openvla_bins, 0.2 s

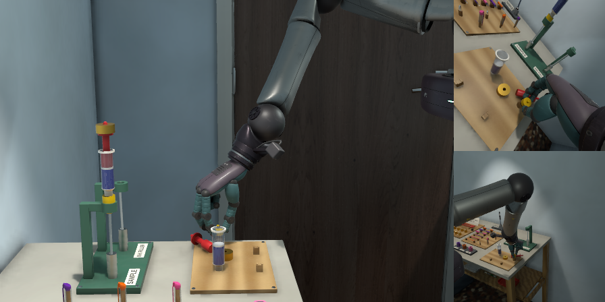R -18 155 1182, 0 98 20, -93 8 -36, 14, tips 14 31 124, 25 60 126, 6 60 125, -10 40 61, -21 39 55. Base. Camera 446, -1 -98 -21

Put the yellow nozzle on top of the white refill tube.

117 104 122 128 128 128 0 128 128 128 128 128 128 128 127 127 128 128 126 128 128 127 128 128 128
